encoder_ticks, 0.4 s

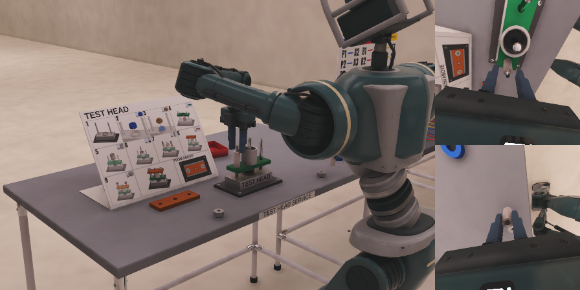R joints 94 74 -106 128 -97 79 -35, 342 -293 67, 0 0 -100, -100 0 0, 19. L joints 104 23 -105 96 102 -79 -20, 456 61 140, 0 0 -100, -100 0 0, 35. Torso joints 376. Base. Camera -645 1149 628, 71 -64 -30, -67 -74 0
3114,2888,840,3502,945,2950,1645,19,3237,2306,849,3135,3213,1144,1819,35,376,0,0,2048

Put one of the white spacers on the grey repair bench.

3077,2883,815,3488,901,2907,1646,0,3213,2306,832,3138,3189,1171,1823,35,376,0,0,2048
